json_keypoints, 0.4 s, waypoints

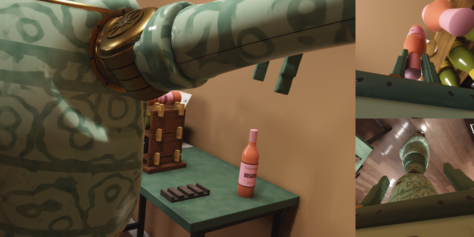R 278 -268 451, -9 12 -99, -48 -88 -6, 110. L 436 587 311, 99 11 3, 3 1 -100, 28. Base. Camera -192 -687 495, 56 81 -20, 83 -55 9
{"right": {"points": [288.9, -283.1, 569.6, 308.6, -211.3, 455.2, 246.6, -325.2, 446.8]}, "left": {"points": [316.7, 573.6, 307.8, 436.6, 586.8, 287.0, 435.4, 586.3, 335.0]}, "base": [0.0, 0.0, 0.000]}

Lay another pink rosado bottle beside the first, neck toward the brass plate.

{"right": {"points": [288.4, -283.9, 569.5, 308.2, -212.0, 455.2, 246.2, -325.9, 446.7]}, "left": {"points": [317.3, 571.9, 300.1, 437.4, 585.4, 287.2, 435.5, 584.8, 325.3]}}
